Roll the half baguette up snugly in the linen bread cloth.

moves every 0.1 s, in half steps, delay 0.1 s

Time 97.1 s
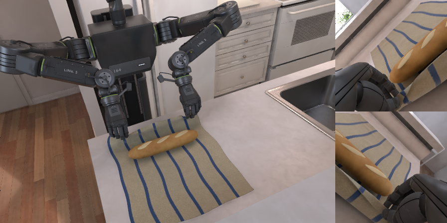C537 R453644417500600500536500407000t514536603i518549605m503548605r490542602l477544591e373573438 L511644439500600500464500593000t514464602i518452605m503452605r490457602l477455592e557577510

R525476435 L525476435
R531480420e535498492 L531478420
R534490412500500500500e542504488 L534490412
R534502412e546510486 L534502412
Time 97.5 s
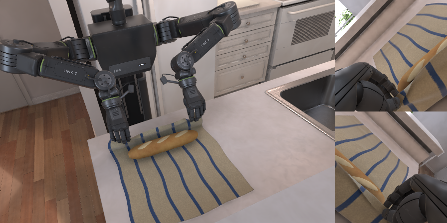C537 R458641405500600500536500407000t514536603i518549605m503548605r490542602l477544591e377573437 L515641428500600501464499593000t514464602i518452605m503452605r490457602l477455592e554577506

R528518424 L529518423
R522532440 L525532439
R515540461 L515540461
R508540478 L509540480e490520479
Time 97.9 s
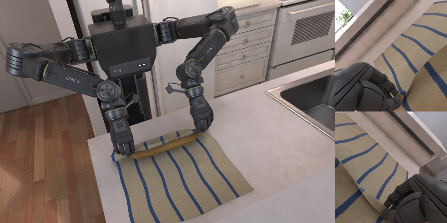C537 R462644395500600501536501407000t514536603i518549605m503548605r490542602l477544591e382575435 L519644417499600501464499593000t514464602i518452605m503452605r490457602l477455592e552580501

R503530492 L503530492
Rt500509496 Lt500491497
R500506500t500504498i500495498m500499499r499504500l499504501 L500506500t500496499i499504498m500500499r500497500l500496500
R501502498t499494501i500502500m500504500r500507500l499509501 L501502498t499506501i499497500m500495500r500492500l500493500
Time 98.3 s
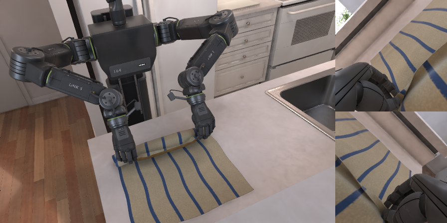C537 R462649393500600500536500407000t514536603i518549605m503548605r490542602l477544591e384578434 L520649415500600500464500593000t514464603i518452605m503452605r490457602l477455592e551582499

R502500497t499487502i500507500m500508500r500510500l500512500 L502500497t499513502i500493500m500492500r500488500l500487500
R501500496t499485502i500509500m500508500r500507499 L501500496t499515502i500492500m500492500r500492500l500490500
R501498496t499490501i500506500r500508500l500507500 L499498497t499510501m500495500r500493500l500493500
Rr500506500l500504500
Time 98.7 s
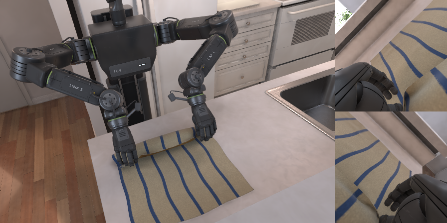C537 R463649392500600500536500407019t513524604i518555605m503556605r490552602l477556592e385579434 L520649415500600500464500593019t513476604i518445605m503444605r489446602l477443592e551582498

L499498502
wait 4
R499498504
hold
L498496503
